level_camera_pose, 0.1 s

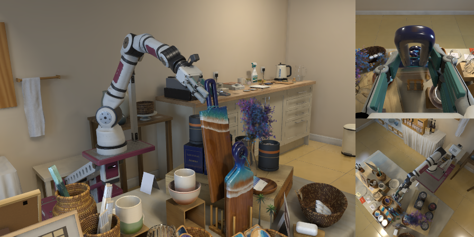R 104 164 1066, 54 53 -65, -77 0 -64, 46. Camera 649, -1 23 97, 100 3 0
R526541517554553435423500436046

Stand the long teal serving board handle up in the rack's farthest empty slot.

R525542516554553435423500436037
